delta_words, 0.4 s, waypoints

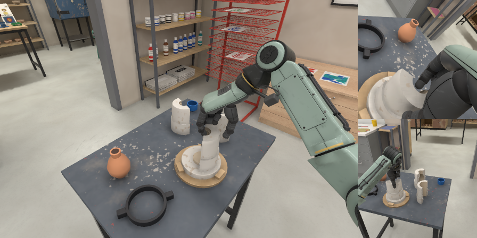R 115 382 458, 4 100 1, -98 4 20, 29, tips 20 22 149, 20 89 150, 8 52 88, -14 48 78. Base. Camera 1364, 0 59 81, 100 -1 0

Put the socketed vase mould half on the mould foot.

R up 36 near 1 tipaway 0t500500500i500500500m501500501r500500501 B500500500
